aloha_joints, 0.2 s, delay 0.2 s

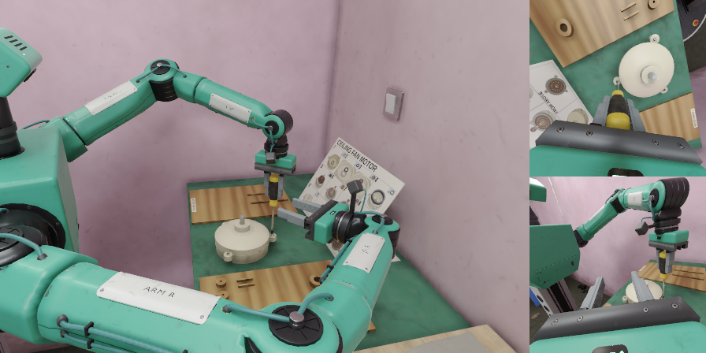R joints 89 48 -97 81 0 82 -97, 591 -163 262, -42 91 -3, 91 42 1, 50. L joints 117 12 -121 76 -58 75 93, 666 45 192, -1 0 -100, -65 76 1, 29. Torso joints 624. Base. Camera 207 -744 651, 43 80 -41, 88 -47 2
[2.034, 0.214, -2.115, 1.327, -1.004, 1.309, 1.617, 0.26, 1.561, 0.832, -1.689, 1.405, -0.004, 1.432, -1.702, 0.46, 0.624, 0.000, 0.000, 0.000]

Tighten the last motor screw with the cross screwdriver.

[2.091, 0.173, -2.227, 1.323, -0.893, 1.241, 2.272, 0.17, 1.561, 0.831, -1.689, 1.405, -0.004, 1.432, -1.701, 0.46, 0.624, 0.000, 0.000, 0.000]
